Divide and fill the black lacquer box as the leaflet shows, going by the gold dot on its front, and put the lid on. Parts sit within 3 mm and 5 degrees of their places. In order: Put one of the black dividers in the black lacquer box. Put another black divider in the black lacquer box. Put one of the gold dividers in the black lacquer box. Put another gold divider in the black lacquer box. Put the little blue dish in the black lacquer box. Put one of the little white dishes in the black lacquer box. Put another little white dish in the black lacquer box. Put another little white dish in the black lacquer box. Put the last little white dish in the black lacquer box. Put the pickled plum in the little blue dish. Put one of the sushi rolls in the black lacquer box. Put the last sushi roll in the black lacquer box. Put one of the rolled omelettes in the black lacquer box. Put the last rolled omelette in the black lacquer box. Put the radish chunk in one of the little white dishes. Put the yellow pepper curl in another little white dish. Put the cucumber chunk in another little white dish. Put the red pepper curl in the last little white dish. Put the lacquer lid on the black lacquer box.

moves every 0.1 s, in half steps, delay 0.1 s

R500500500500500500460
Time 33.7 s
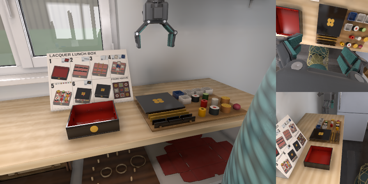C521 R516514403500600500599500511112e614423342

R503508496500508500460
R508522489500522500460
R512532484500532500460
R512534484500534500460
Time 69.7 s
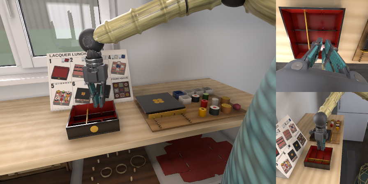C521 R461564393499600500600501495011e576469380

R571500505499538498500e554470496
R571502505499538498500e554470494
R571502505500536500500e553470492
R569502506500536500500e553470489
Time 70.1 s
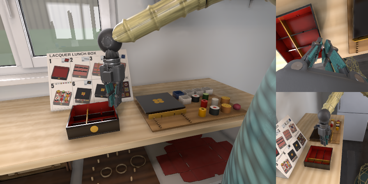C521 R477564394500600500594500467011e588462379

R569500506499536498500e551470489
R569500506499536498500e550472487
R571502505499536498500e551472484
R578502506500536500500e557472483
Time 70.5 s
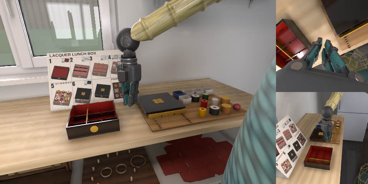C521 R495565395500600500579500439011e603454376

R583502507500534500500e561472483
R587504505499534498500e562474480
R587506505499536498500e561476478
R579508507499536498500e551478477
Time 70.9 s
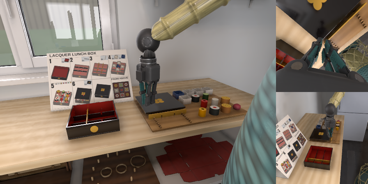C521 R511566396499600500562500422011e614449372

R569510506499536498500e539480479
R552512504502536499500e525482482
R540514503502536499500
R526518502499526498500
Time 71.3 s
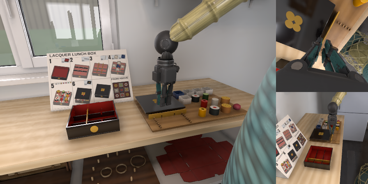C521 R528569398499600501535501406011e624444367

R514518501499514498500
R507512501
hold
R499498498500500500500
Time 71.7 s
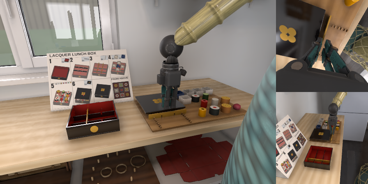C521 R531572398500600500526500403011e623444367

hold
hold
hold
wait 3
R501512497
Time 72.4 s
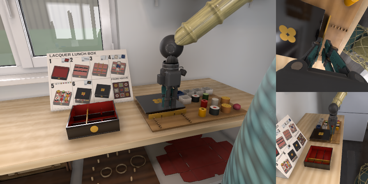C521 R531571398500600500526500403011e623443367

R501526497
R499528498e492512511
R499522498e496512509
R502518499e495508507
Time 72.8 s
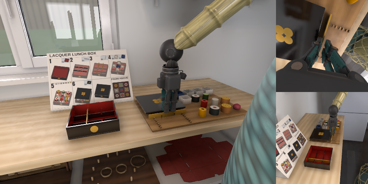C521 R531576397500600500526500403011e621445368

R502516499
R500510500
R500504500500500500489
R498500501
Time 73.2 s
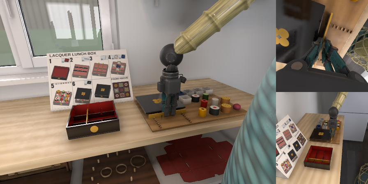C521 R531579397500600500526500403011e620446369

R498500501
R498500501
hold
hold
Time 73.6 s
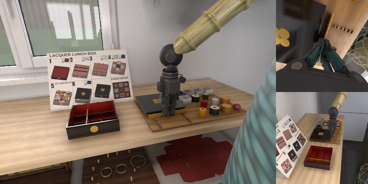C521 R531579398500600500526500403003e620446370

R500500500
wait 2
R500476500
R498452501e521484484
R496436500e524482481
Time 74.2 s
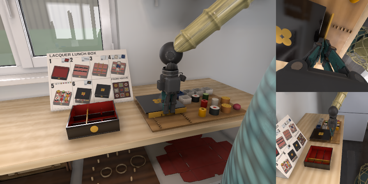C521 R531576398500600500526500403003e621446369

R490436499500498500500e519482481
R479452500500488500500
R470472500500476500500
R461490498499468498500
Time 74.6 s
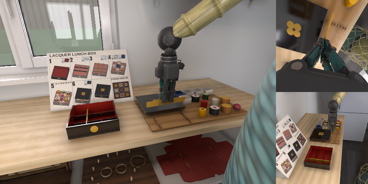C521 R527563398500600500535500406003e624443366

R453496498500464500500e477524524
R451498497500464500500e477526526
R452500499500464500500e474524523
R451500497499464503500e474524523
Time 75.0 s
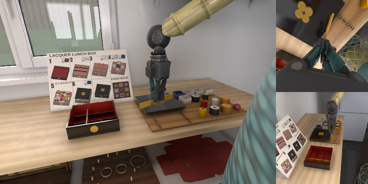C521 R518563397500600500556500417003e620446369

R451500497500464500500e473524521
R451498497500464500500
R451498497501464502500
R451500497501464502500
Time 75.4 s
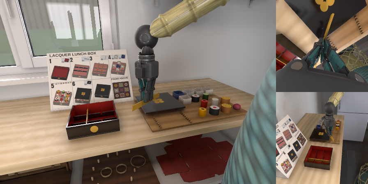C521 R507563397500600500577500436003e613452374

R451498497500464500500e467526520
R452500499500464500500e470530521
R450500500501464502500e468526517
R451498497500464500500e465524514
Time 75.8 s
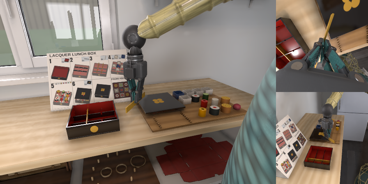C521 R496563397500600500592500460003e606457378

R448498496500466500500e462524514
R439500496500466500500e454526511
R430500497500464500500e444530510
R429500495501464502500e444530510
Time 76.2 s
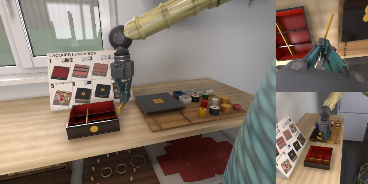C521 R481562396501600500600499490003e593465382

R435502497501464502500e449528507
R442504497501464502500e454530507
R449504498500464500500
R456504499500464500500
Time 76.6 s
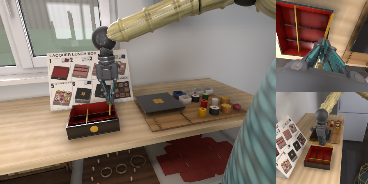C521 R469563396500600500599500515003e584470383

R462506498501464502500
R471508497501466502500e480528509
R478508496498466501500
R484510500500474500500
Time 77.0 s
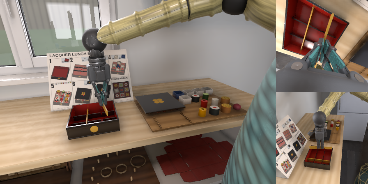C521 R461564395500600500591500541003e577476384

R488512499500484500500
R495510498500492500500
hold
hold
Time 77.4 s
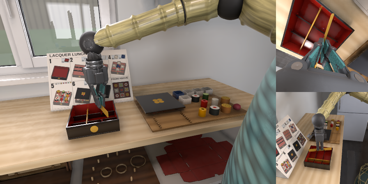C521 R459566395500600500586500551003e575479385

hold
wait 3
R499504498
R499512498
R500518500
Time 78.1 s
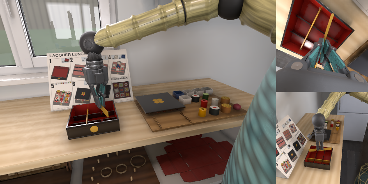C521 R459566395500600500586500551003e575479385

R500520500501502502500
R500518500501514502500e499506503
R500516500500528500500e496502500
R500516500500536500500e494496497
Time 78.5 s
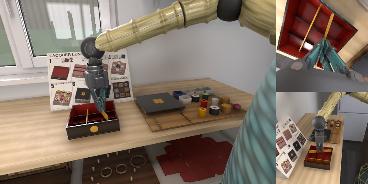C521 R459571395500600500588500547003e575480386

R500516500500534500500e493494495
R501520497500520500500e494500497
R502520499e496506502
R503516501e499506503
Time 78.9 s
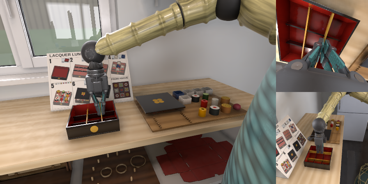C521 R459575395500600500597500526003e573480385

R503508501e501504502
R499502498e498504501
R495502498
R498502501
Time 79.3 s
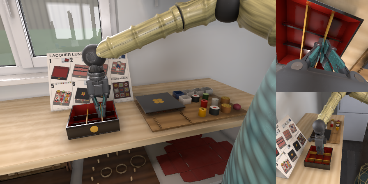C521 R459577395500600500597500526003e573481385

R503504501
R502502499
R498502496
R497502499
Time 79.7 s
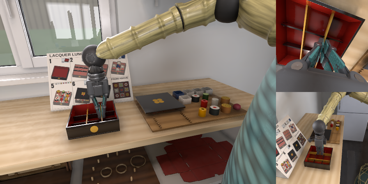C521 R459578395500600500597500526003e573481385

R499504503
R501508502
R502512499
R501512497
